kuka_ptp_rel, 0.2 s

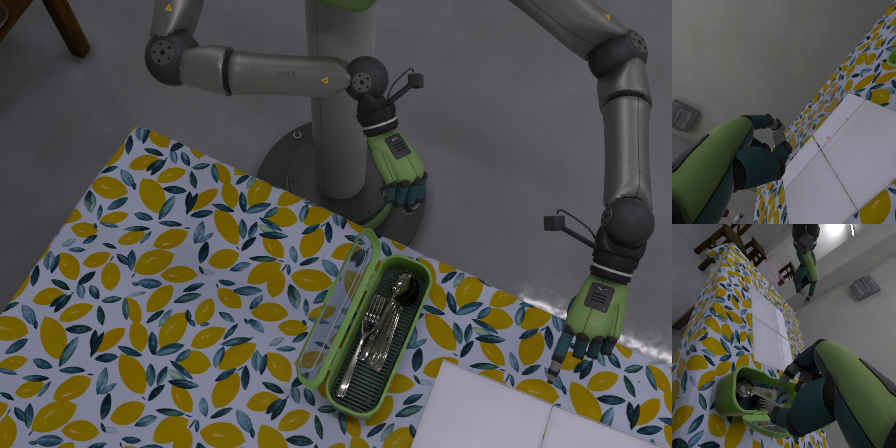R joints 62 -8 -90 98 16 -70 41, 395 280 957, 38 7 -92, 42 88 24, 15, tips 15 26 124, 15 68 126, 7 44 74, -10 41 66, -22 40 59. L joints -9 60 21 88 70 -38 -29, 531 627 964, 39 21 -90, -92 15 -36, 0, tips 32 -78 94, 28 -110 121, 5 -41 64, -10 -38 59, -22 -37 54. Camera 925 399 2081, -37 -16 -92, -40 92 0

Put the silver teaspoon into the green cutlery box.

END
